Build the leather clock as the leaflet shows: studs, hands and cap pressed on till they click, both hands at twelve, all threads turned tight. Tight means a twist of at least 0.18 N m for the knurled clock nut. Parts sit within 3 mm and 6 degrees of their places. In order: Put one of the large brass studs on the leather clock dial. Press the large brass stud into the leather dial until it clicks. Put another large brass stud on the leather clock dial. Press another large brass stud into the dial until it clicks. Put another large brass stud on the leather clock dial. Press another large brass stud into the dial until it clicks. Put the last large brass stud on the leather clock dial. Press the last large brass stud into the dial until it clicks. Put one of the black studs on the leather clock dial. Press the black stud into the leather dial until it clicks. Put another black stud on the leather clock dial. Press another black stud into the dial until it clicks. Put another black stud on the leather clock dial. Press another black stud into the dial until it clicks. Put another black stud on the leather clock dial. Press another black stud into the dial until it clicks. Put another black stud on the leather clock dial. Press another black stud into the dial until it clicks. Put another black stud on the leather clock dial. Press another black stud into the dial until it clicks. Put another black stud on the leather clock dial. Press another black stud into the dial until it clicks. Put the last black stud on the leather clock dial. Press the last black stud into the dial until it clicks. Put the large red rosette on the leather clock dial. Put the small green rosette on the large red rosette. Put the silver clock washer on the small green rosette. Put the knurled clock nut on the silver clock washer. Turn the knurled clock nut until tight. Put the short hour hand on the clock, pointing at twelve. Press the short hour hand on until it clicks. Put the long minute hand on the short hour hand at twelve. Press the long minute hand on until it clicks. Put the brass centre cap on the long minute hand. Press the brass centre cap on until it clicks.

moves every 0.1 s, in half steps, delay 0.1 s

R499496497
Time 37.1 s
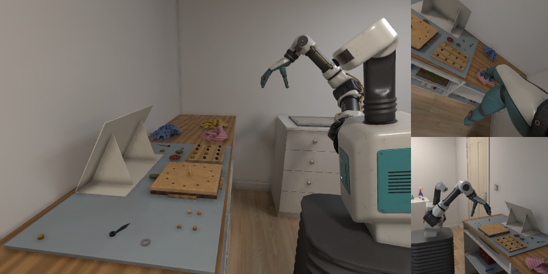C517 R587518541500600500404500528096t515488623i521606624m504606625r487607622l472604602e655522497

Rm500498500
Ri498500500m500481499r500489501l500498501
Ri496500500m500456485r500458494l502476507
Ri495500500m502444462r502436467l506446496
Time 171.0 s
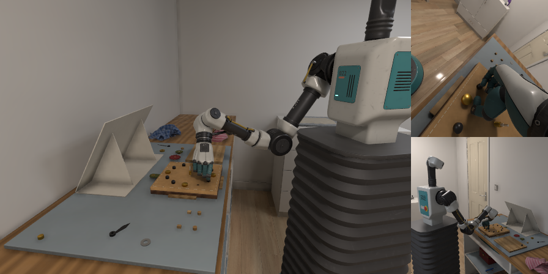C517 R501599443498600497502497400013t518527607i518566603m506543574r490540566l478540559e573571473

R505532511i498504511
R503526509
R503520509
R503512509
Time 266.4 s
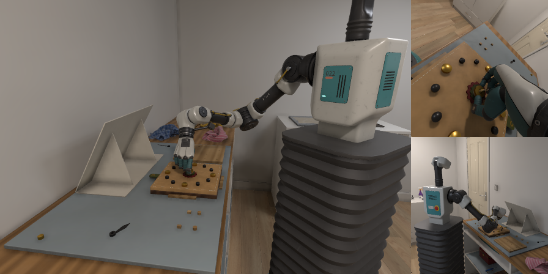C517 R483597453500600501489501401011t517528606i517565608m507544568r491540560l480539554e549555517

R500498500499604502500m500500497r499501497
R501498498499606502500m500500497l500501498
R501498498499606502500
R501498498499608502500
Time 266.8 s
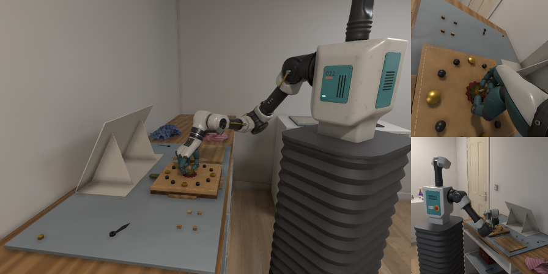C517 R483597454500600500427500431011t518528606i517565608m507544565r490541557l479540552e561560520

R500498500500610500500m500501499r500501499l500501499
R501498498502614501500
R501498498503614499500
R501500498501616498500m500501499r500502499
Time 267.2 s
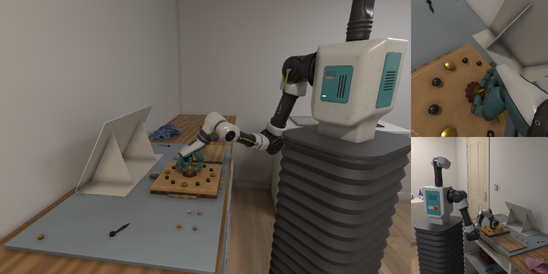C517 R484597454500600500400500499011t518528607i517565608m507545563r490542556l478541551e573577494

R499500497501616498500
R499500497503616499500
R499498497503598499500
R499498497502572501500
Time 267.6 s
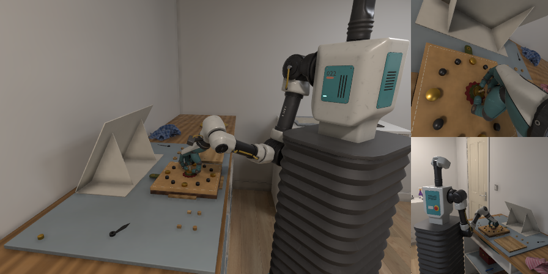C517 R484597454500600499422500562012t517528607i518564608m507545563r490543556l478541551e572580466

R498498499502540501500
R498498499500516500500
hold
hold
